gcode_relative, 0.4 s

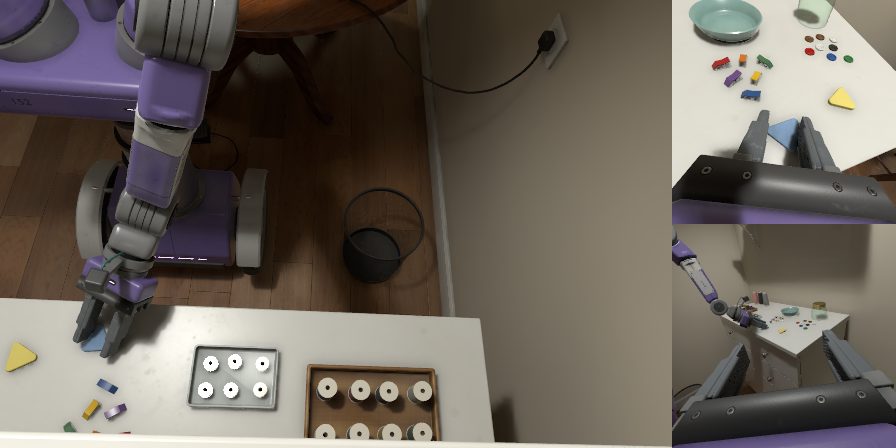R 306 -354 1050, 68 73 -7, 73 -68 8, 94. L 553 88 879, 74 -35 -58, -43 -90 0, 38. Camera 714 386 1639, -45 7 -89, -2 100 9

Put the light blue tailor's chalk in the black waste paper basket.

T2 G91 G1 X-0.7 Y-0.1 Z33.4 A0.0 B0.0 C0.0 S28.6
